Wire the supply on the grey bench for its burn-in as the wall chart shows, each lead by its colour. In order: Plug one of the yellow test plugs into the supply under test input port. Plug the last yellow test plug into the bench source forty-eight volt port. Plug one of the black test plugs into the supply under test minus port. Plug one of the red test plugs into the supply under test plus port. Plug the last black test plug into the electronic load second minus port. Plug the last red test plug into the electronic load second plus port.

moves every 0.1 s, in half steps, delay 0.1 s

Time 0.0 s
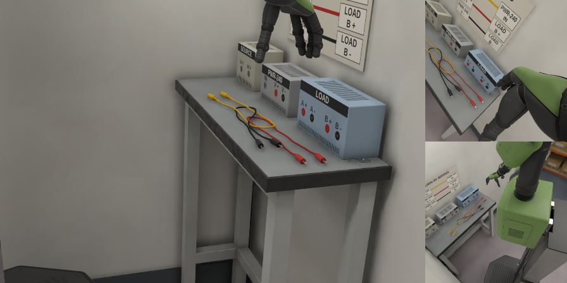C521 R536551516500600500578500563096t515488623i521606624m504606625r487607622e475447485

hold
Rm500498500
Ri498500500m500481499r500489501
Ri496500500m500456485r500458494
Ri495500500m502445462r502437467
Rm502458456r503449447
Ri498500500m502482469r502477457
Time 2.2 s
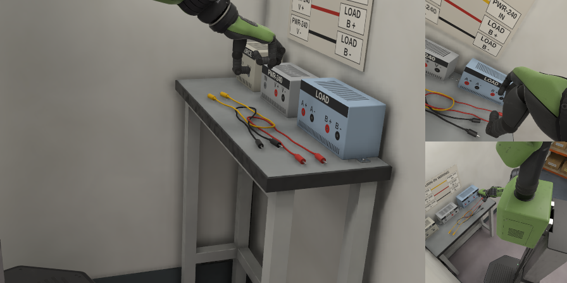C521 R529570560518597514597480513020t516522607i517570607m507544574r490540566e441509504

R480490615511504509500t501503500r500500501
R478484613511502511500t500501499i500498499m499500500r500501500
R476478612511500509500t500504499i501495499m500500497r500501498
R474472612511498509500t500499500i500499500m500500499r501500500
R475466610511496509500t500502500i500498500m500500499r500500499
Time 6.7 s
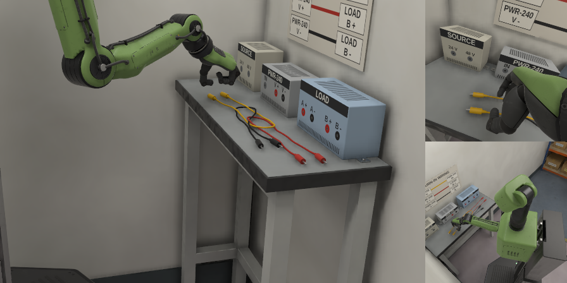C521 R508600636496594534596494528016t517525607i517569608m506544574r490540566e438570556

B500500518
R501500496
hold
hold
hold
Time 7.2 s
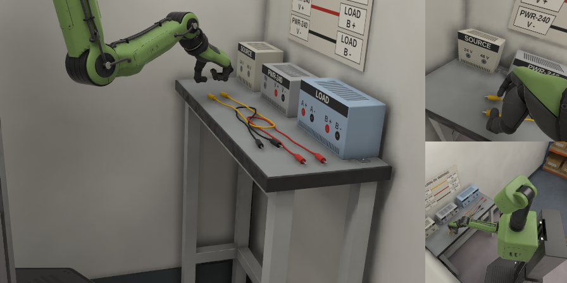C521 R505600641494594534594494533016t517525607i517569608m506544574r490540566e439570560

hold
R502526492500502500500
R506552487
R505556489499502502500
R502544494
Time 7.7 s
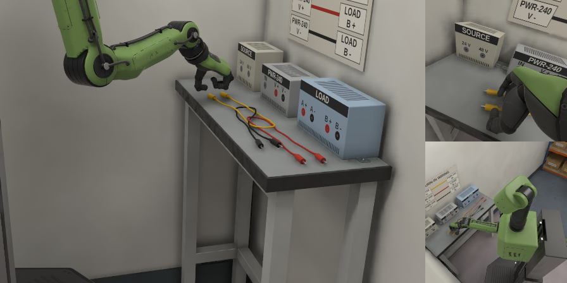C521 R506607640494594534595495532016t517525607i517569608m506544574r490540566e439570558

R501532498
R500522500
R500510500
hold
hold
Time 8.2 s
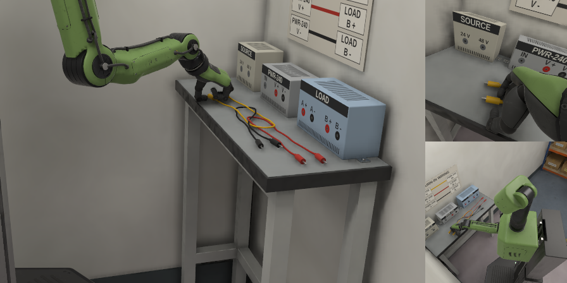C521 R506613639494594534595495531015t517526606i517569608m506544574r490540566e438570558

R504504501t500504500i500496500
R507504504t500505500i500495500
Ri501495500
Ri501495500
Ri501495500
Ri500495500
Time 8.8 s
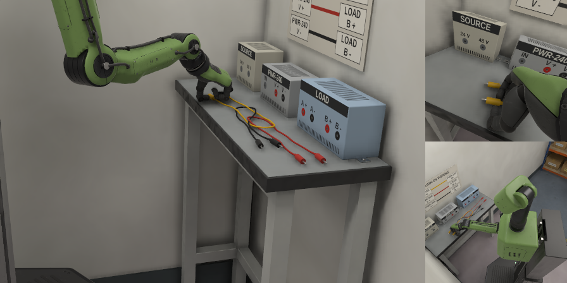C521 R506613640494594534595495531009t517529606i518562608m506544574r490540566e439570559

Rt500503500i500495500
Rt500504500i500495500
Rt500505500i501495500
Ri500499500
Rt500502499i501497498m500500499
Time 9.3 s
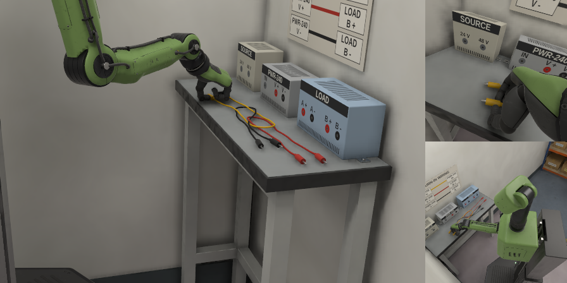C521 R506613640494594534595495531003t518532607i519556609m506544574r490540566e439570559

R502502499t500505497i501495496m500500497r500500497
R501488498501504502500t500507496i501492495
R499474498504510509500m500500497r500500497
R502468501506520516500t500504498i501494497m500500497r500500497
R506472502508530523500t500502499i501496499m500500497
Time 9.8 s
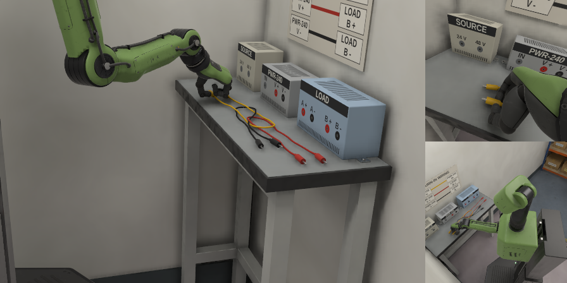C521 R506610640491593536597499526001t518534606i519556608m506544571r490540563e439570558

R510480503509538529500m500500497r500500497
R514486504509542529500m500500497r500501497
R514490502509542527500m500500497
R515492500507544527500
R515494498507544527500
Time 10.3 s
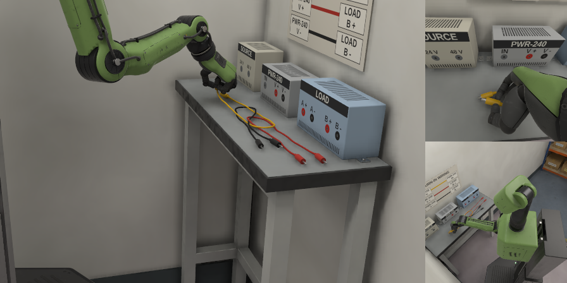C521 R509605641484586548597523491002t518534606i519557609m506544566r490541558e444569563

R515494498508544525500
R516496496506546522500
R518494494505546522500
R518496494505546522500
R518496494503548519500
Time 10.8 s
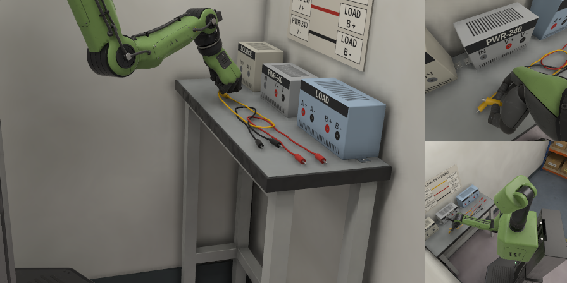C521 R513603640488579560577545456001t518534606i519557609m506544566r490541558e449567567

R519496493503548519500
R519494491502548517500
R521496491502548517500
R521498491500548515500
R525498492499542512500
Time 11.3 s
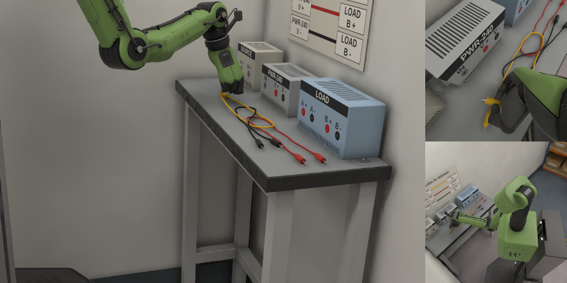C521 R519602639503577564542557429002t518534606i519557609m506544566r490541558e455564573

R526500495498534508500
R517502498499520504500
hold
R501500498
hold
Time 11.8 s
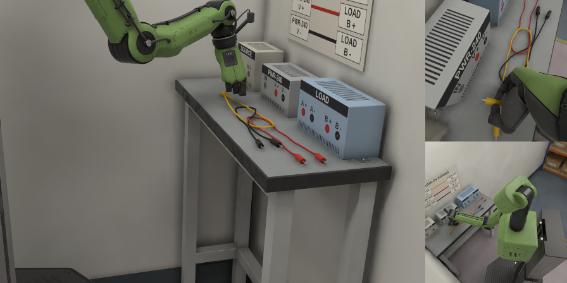C521 R523603638512578562524558422002t518534606i519557609m506544566r490541558e459561576

R502500501
R513500506504510499500
R526502511507518496500
R534502511507518496500
R536502512505514497500
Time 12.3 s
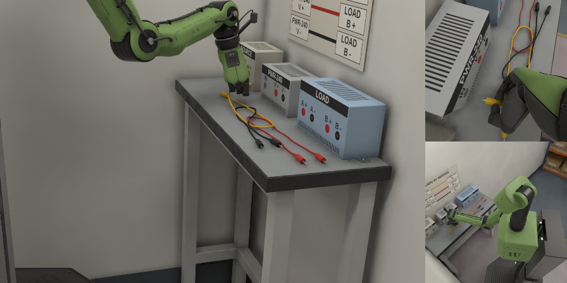C521 R527603639518575563518561423002t518534606i519557609m506544566r490541558e461560577

R530500510502508499500
R525498507
R518498503
R514500504
R511498505500500500500
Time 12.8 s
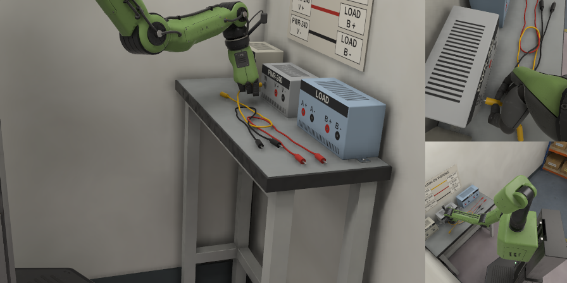C521 R534603641522574563515562423001t518534606i519557609m506544566r490541558e465557581

R511498505
Ri501495497r500501500
Rt501503499i501494497m500501499r500501499
Rt501504498i501493496m500501498r500501498
Ri501492496
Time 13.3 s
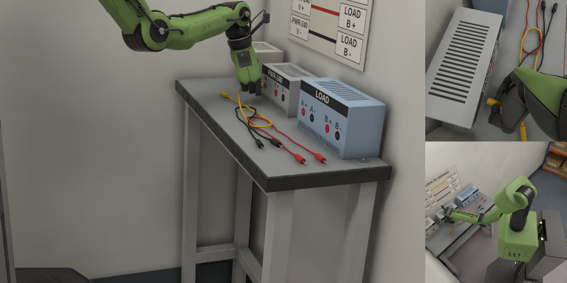C521 R536603642522574563515562423001t518534606i519556609m506544565r490542558e466555582

Rt501507496i501490494
Rt502514492i503484489r500500501
R504500501t503519488i505480485
R506498502498494501500r500501500
R510498503496490501500t503521487i505479484
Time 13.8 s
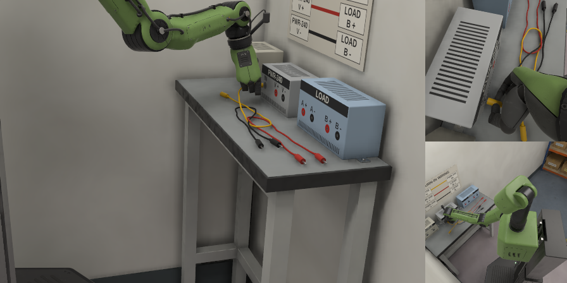C521 R536602642522574563515561423001t518534606i518556608m506545564r490543557e467555582

R512500503m500500499r500500499
R512500503
hold
R509498505
hold
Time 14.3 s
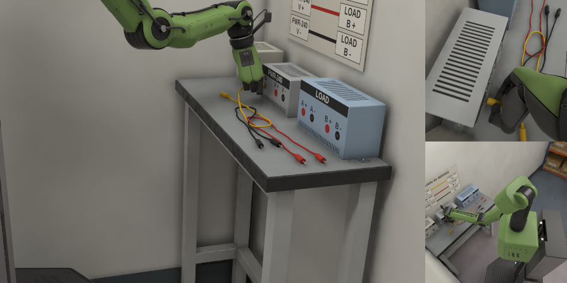C521 R537602642519576563518560422001t518535606i518556608m506545563r490543556e468554583

R510498503500498500500
hold
R507498504
hold
hold
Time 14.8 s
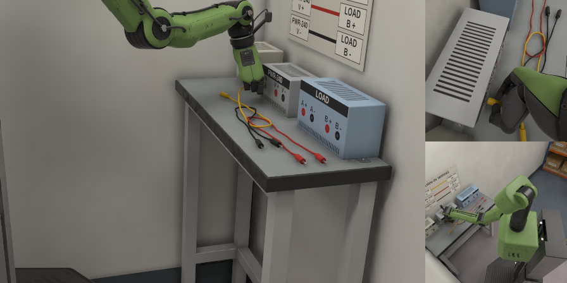C521 R537602642519576562519560422000t517535606i519556608m506545563r490543556e468554583

hold
R507500504503500497500
R509500505506500491500
R513500506506500491500
R515498506
R518496509
